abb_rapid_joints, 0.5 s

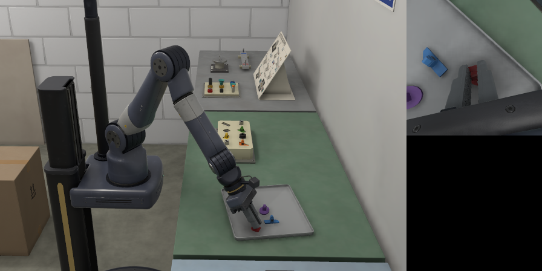R joints 34 41 99 37 11 134, 511 -275 29, 49 -20 -85, -38 -93 0, 11. Torso joints 526. Base. Camera 399 -1549 930, -4 90 -43, 100 4 0
MoveAbsJ [34.1,41.2,98.6,36.8,10.6,133.6], vmax, fine, tool0;
g_MoveTo 11.4;
Set_torso [526.1];
Set_base [0.0,0.0,0.0];

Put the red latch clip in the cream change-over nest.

MoveAbsJ [33.8,38.8,99.3,34.1,11.4,136.6], vmax, fine, tool0;
g_MoveTo 0.0;
